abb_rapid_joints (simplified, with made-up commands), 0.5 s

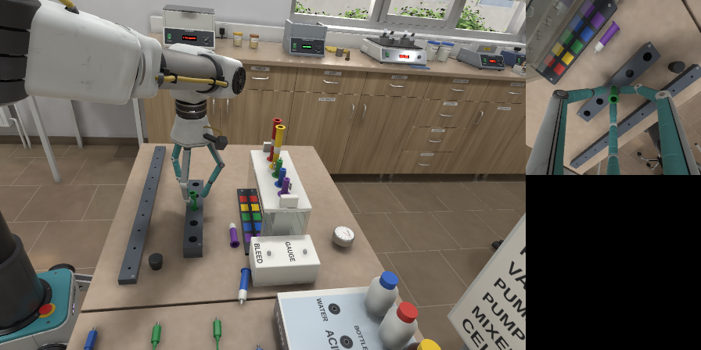R joints 73 47 -94 88 -102 74 43, 519 -205 74, 0 0 -100, -100 -2 0, 31, tips 0 -22 199, 19 11 199, -19 10 199. Torso joints 470. Base. Camera 409 -776 526, 37 75 -55, 92 -38 10
MoveAbsJ [73.1,46.8,-93.6,88.3,-101.6,73.8,42.6], v10, fine, tool0;
g_MoveTo 31.2;
Set_thumb [0.0,-22.2,199.4];
Set_index [19.1,11.2,199.2];
Set_middle [-18.9,10.4,199.2];
Set_torso [469.5];
Set_base [0.0,0.0,0.0];

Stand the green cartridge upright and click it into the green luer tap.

MoveAbsJ [72.7,46.5,-93.7,88.0,-102.0,73.3,42.7], v20, fine, tool0;
g_MoveTo 23.8;
Set_thumb [0.0,-17.1,199.4];
Set_index [15.1,9.3,199.2];
Set_middle [-14.9,8.4,199.2];
Set_base [0.1,0.1,0.0];
